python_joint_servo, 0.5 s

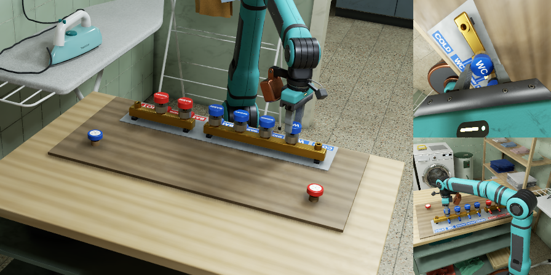R joints -40 2 100 0 78 136, 534 401 114, 0 0 -100, 99 -10 0, 46. Base. Camera 2171 1005 1004, -77 -42 -48, -50 86 6
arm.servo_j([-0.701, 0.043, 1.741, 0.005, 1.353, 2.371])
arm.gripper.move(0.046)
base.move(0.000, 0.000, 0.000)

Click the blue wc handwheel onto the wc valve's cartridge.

arm.servo_j([-0.700, 0.042, 1.739, 0.005, 1.357, 2.371])
arm.gripper.move(0.067)
